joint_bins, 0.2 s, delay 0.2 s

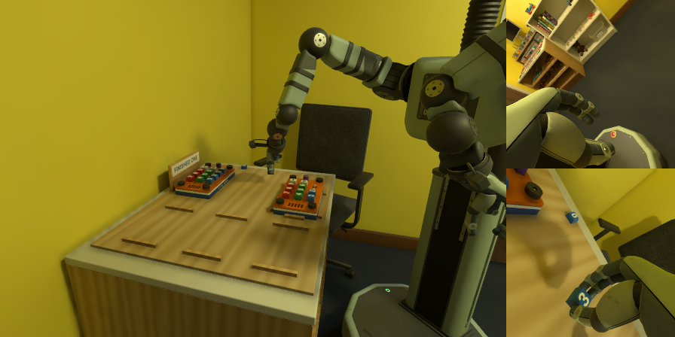R joints 119 18 1 102 49 -19 88, 393 -435 65, 0 0 -100, -48 -88 0, 18, tips 13 22 104, 20 54 105, 4 53 105, -9 34 51. L joints 128 15 34 111 67 -48 129, 358 238 151, 1 0 -100, 86 -51 1, 35, tips 12 -15 104, 20 -63 105, 6 -63 105, -9 -34 56. Torso joints 713. Base. Camera 948 436 433, -45 -83 -33, -88 48 0

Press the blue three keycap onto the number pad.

133 119 153 141 136 109 166 11 128 128 128 128 128 128 128 128 128 128 128 127 128 128 128 128 128 128 128 111 128 128 128 128 128 128 128 128 128 128 128 128 128 128 128 128
